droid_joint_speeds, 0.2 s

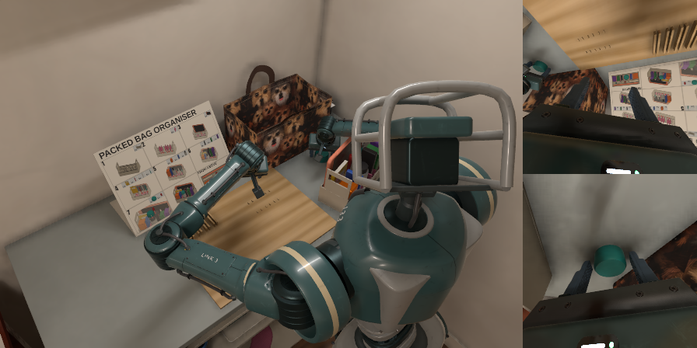R joints 70 38 -91 61 62 -63 74, 611 -358 23, 26 -23 -94, 66 75 0, 67. L joints 77 30 -78 105 58 -78 48, 522 41 212, 45 -22 -86, 44 90 0, 71. Torso joints 434. Base. Camera -213 490 1102, 58 -40 -72, -56 -83 1

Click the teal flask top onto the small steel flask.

[0.00, -0.01, 0.00, -0.01, -0.01, -0.02, 0.04, 0.75, 0.00, 0.00, 0.00, 0.00, 0.00, 0.00, 0.00, 0.35, 0.000, 0.000, 0.000, 0.00]
